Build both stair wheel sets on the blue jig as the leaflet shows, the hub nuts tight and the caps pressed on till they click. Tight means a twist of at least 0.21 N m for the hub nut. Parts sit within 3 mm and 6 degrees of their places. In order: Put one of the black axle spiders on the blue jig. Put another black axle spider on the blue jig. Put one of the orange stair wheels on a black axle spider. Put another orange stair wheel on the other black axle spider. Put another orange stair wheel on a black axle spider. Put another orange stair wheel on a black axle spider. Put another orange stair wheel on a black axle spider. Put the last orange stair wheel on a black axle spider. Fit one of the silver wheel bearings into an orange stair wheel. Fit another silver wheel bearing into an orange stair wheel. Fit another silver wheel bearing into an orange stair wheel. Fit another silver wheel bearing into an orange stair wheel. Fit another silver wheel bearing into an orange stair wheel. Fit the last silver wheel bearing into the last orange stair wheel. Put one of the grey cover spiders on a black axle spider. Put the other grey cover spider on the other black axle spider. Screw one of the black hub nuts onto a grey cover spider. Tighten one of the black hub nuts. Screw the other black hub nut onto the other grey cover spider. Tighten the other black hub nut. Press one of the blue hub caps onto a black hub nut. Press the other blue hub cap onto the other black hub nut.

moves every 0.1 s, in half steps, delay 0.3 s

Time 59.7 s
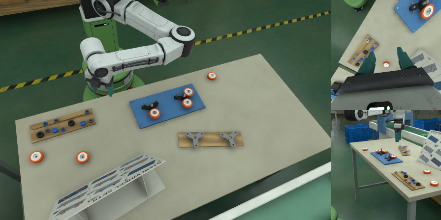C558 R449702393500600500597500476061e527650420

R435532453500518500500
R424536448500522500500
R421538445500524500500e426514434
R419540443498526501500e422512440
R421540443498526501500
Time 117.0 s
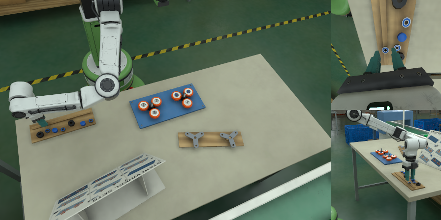C558 R374750378500600500551500414033e456689390

R500516500
hold
hold
R500500500
hold
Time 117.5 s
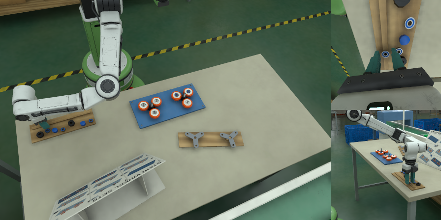C558 R374755379500600500551500414021e455692391

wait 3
R500478500
R502454500
R512426503e515464483
R523412506e525456482
R543408511
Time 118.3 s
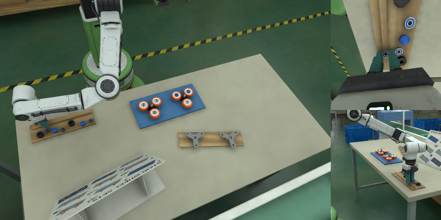C558 R374752378500600500551500414021e456690390

R564416518
R585436523e580476503
R597458526e595462507
R604480530e605468518
R608492531e607486533
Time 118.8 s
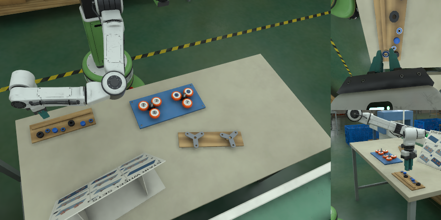C558 R387729382499600500551500414021e469681388

R610498531
R610500529
R610502531
R610502531e603496573
R610500529e602488581
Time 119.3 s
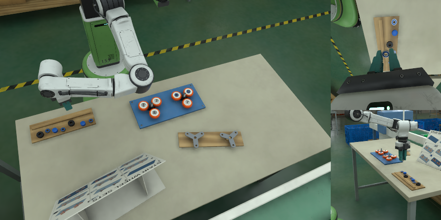C558 R415726390500600500551500414021e497678398

R610500529
R608500529
R608500531
R608500531
R608500531e570476624
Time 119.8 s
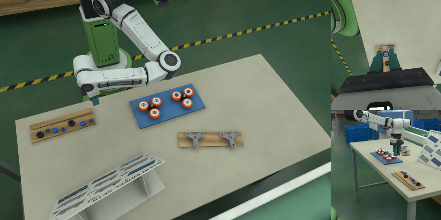C558 R441727398500600500551500414021e523676421

R608498529e559470628
R608498529e546470629
R608500529
R608502529
R608504529
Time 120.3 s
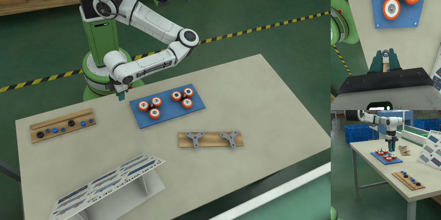C558 R472727407500600500551500414021e539670455

R606510528
R600522527
R589534524
R556544516e492506548
R525544506
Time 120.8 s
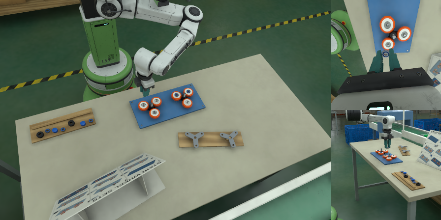C558 R500729415500600500551500414021e542666486

R506530501
R500516500
hold
R500502500
R500500500
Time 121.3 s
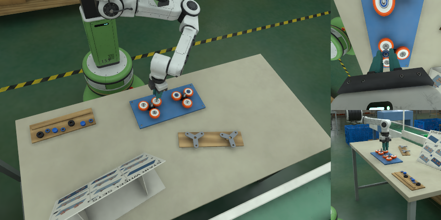C558 R508738417500600500551500414021e540669492

hold
hold
R498512500
R498526500
R500532500
R502530500
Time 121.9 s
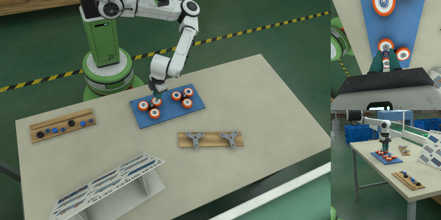C558 R508740417500600500551500414021e540670492

R500526500
R500522500
R500522502
R500522502
R500514500
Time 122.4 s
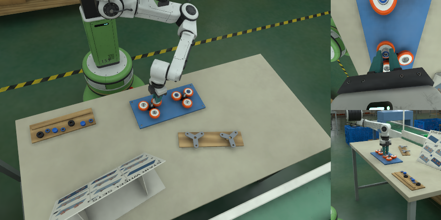C558 R508747417500600500551500414021e539674492

hold
hold
R500502500500500500514
R500502500500500500508
hold
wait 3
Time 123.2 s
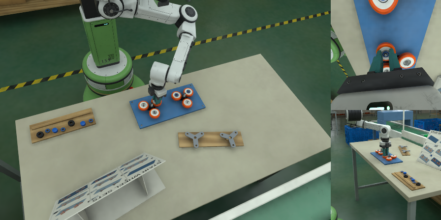C558 R508750417500600500551500414021e538675492

R500490500
R500470500
R487446495500500500504
R464432487
R435438478
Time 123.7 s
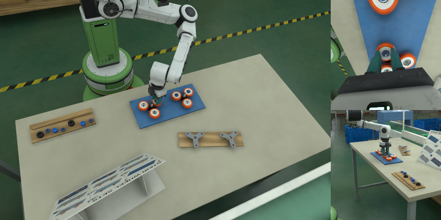C558 R508749417500600500551500414029e539674492

R411460470
R396480462e502514391
R390490460
R390496462
R390500460
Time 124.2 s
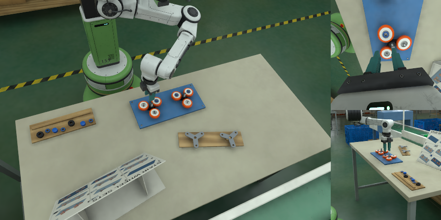C558 R493735411500600500551500414033e541672475

R392500461
R392500463
R392500463
R390502460e430518382
R392508461
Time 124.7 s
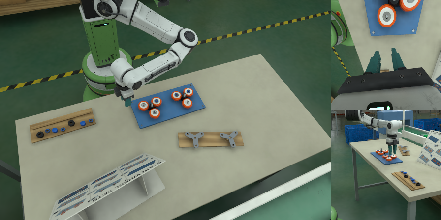C558 R462734400500600500551500414033e532680442

R394516463
R403532468
R416554471
R443564480
R474560489
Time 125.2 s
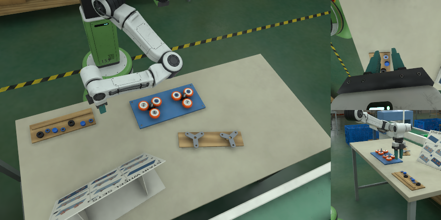C558 R436737390500600501551500414033e512687415

R495544497
R500522500
R500506500
hold
R500500500
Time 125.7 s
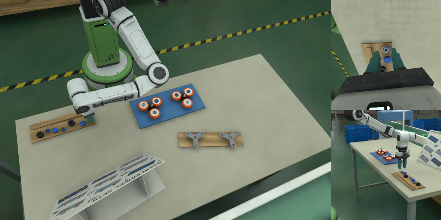C558 R426751386500600500551500414033e505693412

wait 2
R500510500e502498500
R500522500
R502526500
R500524500500500500467
R500516500
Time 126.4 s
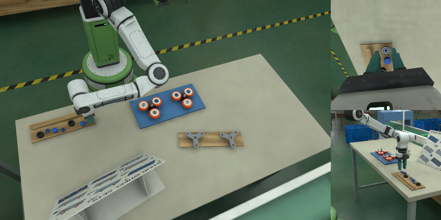C558 R426753386500600500551500414033e505694412

hold
hold
R500500500
hold
hold
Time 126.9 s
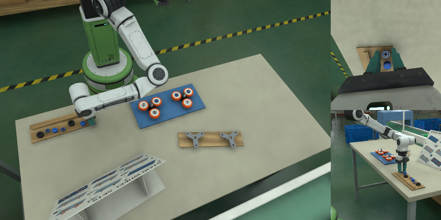C558 R426757386500600500551500414028e505695413

hold
hold
R500478502
R501452502
R507424504
R519408505
